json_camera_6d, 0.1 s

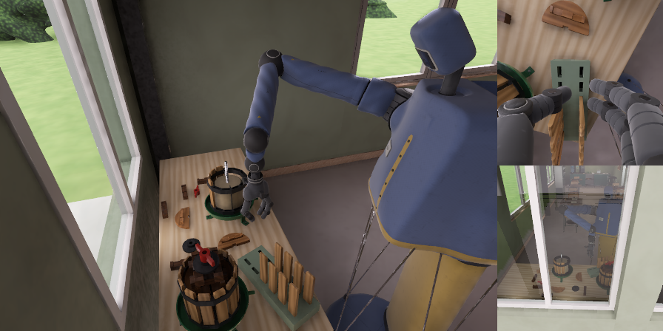R 35 210 1190, 5 84 54, 84 -33 44, 24, tips 0 -24 177, 15 23 178, -15 22 178. Base. Camera 1095, -4 -84 -54
{"arm": {"position": [0.035, 0.210, 1.190], "rotation": [-0.547, -0.433, 0.716, 0.836, -0.332, 0.437], "gripper": 0.024, "thumb": [0.000, -0.024, 0.177], "index": [0.015, 0.023, 0.178], "middle": [-0.015, 0.022, 0.178]}, "base": [0.000, 0.000, 0.000]}

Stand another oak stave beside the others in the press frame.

{"arm": {"position": [0.071, 0.240, 1.158], "rotation": [-0.562, -0.424, 0.710, 0.826, -0.333, 0.454], "gripper": 0.025, "thumb": [0.000, -0.025, 0.176], "index": [0.015, 0.023, 0.178], "middle": [-0.015, 0.023, 0.178]}, "base": [0.000, 0.000, 0.000]}
